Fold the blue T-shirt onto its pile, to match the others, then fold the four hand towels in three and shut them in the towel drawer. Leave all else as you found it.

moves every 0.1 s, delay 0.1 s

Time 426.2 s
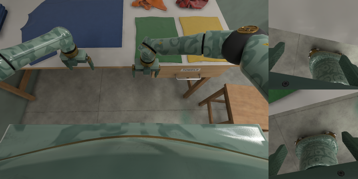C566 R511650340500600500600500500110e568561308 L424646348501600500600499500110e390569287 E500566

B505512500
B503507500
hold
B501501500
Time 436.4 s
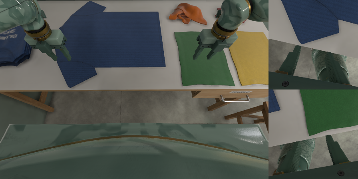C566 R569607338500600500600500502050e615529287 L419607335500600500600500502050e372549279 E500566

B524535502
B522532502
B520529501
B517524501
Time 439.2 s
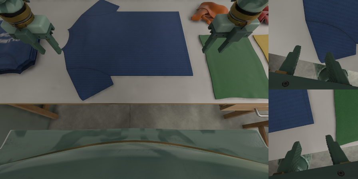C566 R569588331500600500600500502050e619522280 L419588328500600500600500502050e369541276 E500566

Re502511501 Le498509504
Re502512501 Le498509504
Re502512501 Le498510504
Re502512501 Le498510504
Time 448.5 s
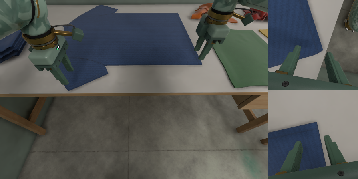C555 R561579353500600500502500400044e599525291 L439579321500600500501500400050e381545282 E500554

R500503500 L500502500
R500506499 L500506500
R500510499 L500511500
R500513499 L499513500
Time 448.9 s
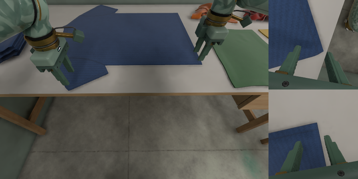C555 R561582353500600500501500400044e599527292 L439582321500600500501500400050e381547282 E500554

R500515499 L499514500
R500514499 L499514500
R500512499 L499512500
R500508499 L500508500e502510499
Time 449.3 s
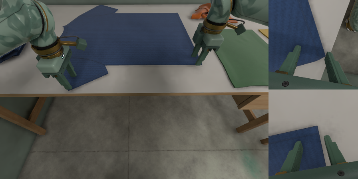C555 R561588353500600499501499400044e599530292 L438588322500600500501500400050e381551280 E500554

R500503499 L500504499
L500501499
R500500499
hold
hold
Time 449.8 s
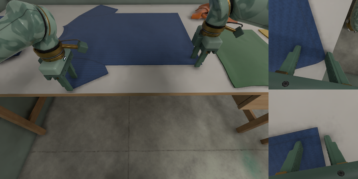C555 R561589353500600500501500400044e599531292 L438589321500600500501500400050e381553280 E500554

hold
R500501500 L500501500
R500502500
L500501499
hold
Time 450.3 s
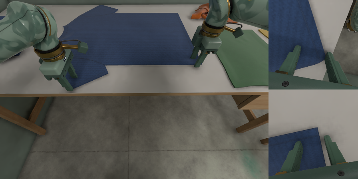C555 R561590353500600500501500400044e599531292 L438590322500600500501500400050e381553280 E500554

hold
hold
L500501500
L500502500
hold
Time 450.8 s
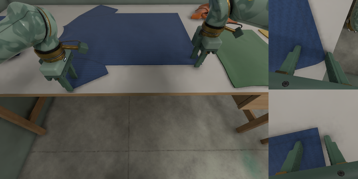C555 R561590353500600500501500400044e599531292 L438590322500600500501500400050e381554280 E500554

hold
L500502500
hold
L500502500
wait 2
R500501499500500500493 L500502500500500500493
hold
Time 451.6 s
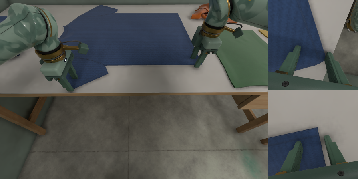C555 R561590353500600500501500400044e599531292 L438591322500600500501500400050e381554280 E500554

L500502500500500500493
hold
L500502499500500500493
hold
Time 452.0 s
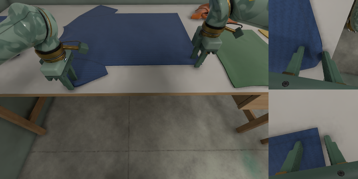C555 R561590353500600500502500400044e600531292 L438591322500600500501500400030e381554280 E500554

R500501500499500500493 L500502499500500500493
hold
R500501499500500500493 L500502499500500500493
hold
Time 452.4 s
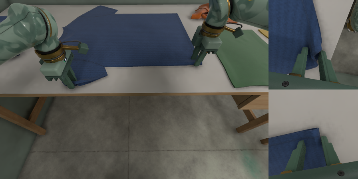C555 R561590353500600500502500400026e599531292 L438591322500600500501500400016e381554280 E500554

R500501499499500499493 L499502500500500500494
hold
R500501499500501500493 L500502500500500500496
L500502499
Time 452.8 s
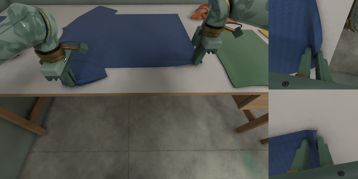C555 R561590353500600500501500400012e599531292 L438591322500600500501500400005e381554280 E500554

R500501499500500500496 L500502499499500501497
hold
R500501500499500500497 L500502499500500500500
hold
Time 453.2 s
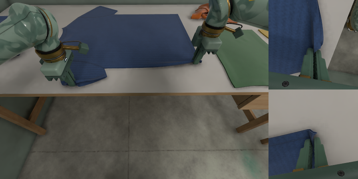C555 R561590353500600500501500400004e599531292 L438591322500600500501500400004e381553280 E500554

hold
hold
R500496497 L500496497
R500492494 L500490495
R500490490 L500487490498500500500
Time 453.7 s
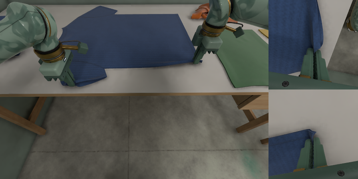C555 R561588352500600500501500400004e600530291 L438589321500600500501500400004e381552280 E500554

R501491485 L500488484497500500500
R501494480 L501492479496500500500
R500496475 L501495475495500500500
R500498472 L500497472494500500500
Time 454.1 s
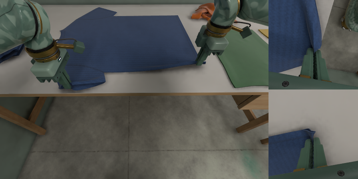C555 R561586345500600500501500400004e604529288 L438585314500600496501496400004e379548279 E500554

R501498470 L500498470494500500500
R501498469 L500498469494500500500
R500498469 L501498470494500500500
R500499470 L501498471494500499500e494499493
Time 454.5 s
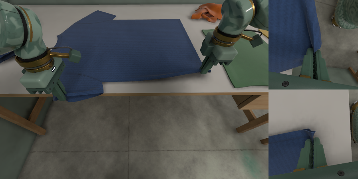C555 R562585332500600500501500400004e611529282 L438584301500599488501488401004e375545276 E500554

R501499472 L500499472494500499500e495500493
R501499472 L500499472494500500500e495499494
R500498472 L500499472494500500500
R500499472 L500499473494500500500
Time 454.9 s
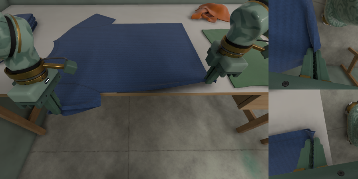C555 R562585320500600500501500400004e617529275 L439584289500598480502480402004e373544273 E500554

R500499472 L501499473493501500500
R501499472 L501499473494500500500
R501499473 L500499474494500500500
R500499478 L500499478495500500500
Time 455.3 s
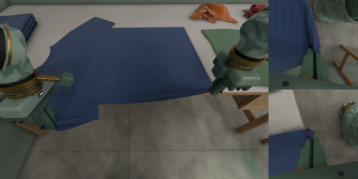C555 R562585309500600500501500400004e621530269 L439584278500596472501472404004e371543270 E500554

R500500484 L500499485496500500500
R500500491 L500499492
hold
L500500499
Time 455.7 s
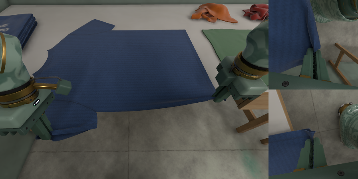C555 R562585303500600500501500400004e624530266 L439583272500595468501468405004e370543269 E500554

hold
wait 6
R500497500 L500493502501500500500
R500494501498500500500 L500485504502500500500
R500491502497500500500 L500476507504500500500
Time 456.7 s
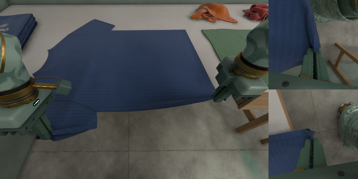C555 R562584303500600500501500400004e624530266 L439583273500595468501468405004e370542269 E500554

R500490503496500500500 L500470509505500500500
R500489504496500500500 L500468510505500500500e501466500
R500489504496500499500 L500469511505500500500e500452494
R500490504496500499500 L500470513507500500500e499453490
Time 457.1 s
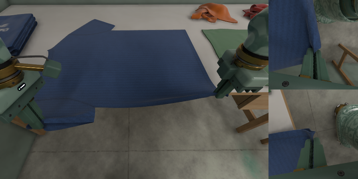C555 R562580305500600494501494400004e622528268 L439571277500597475501475403004e370532270 E500554

R500491505496500500500e497498505 L500472516508500500500e502460490
R500492508496500500500e495494507 L500473521508500500500e503468493
R500493509496500500500 L500474524509500500500e505477496
R500493510496500500500 L499478527509500500500
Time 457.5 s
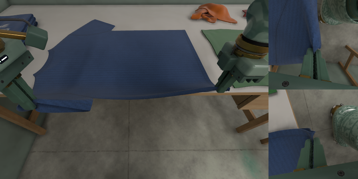C555 R562576308500599487501487401004e619525272 L439558286500599487501487401004e372513266 E500554

R500494511496500500500 L499480530509500500500
R500495511496500500500 L499483530509500500500
R500496511496500500500 L500487531508500501500
R500497512496500500500 L500490532506500501500
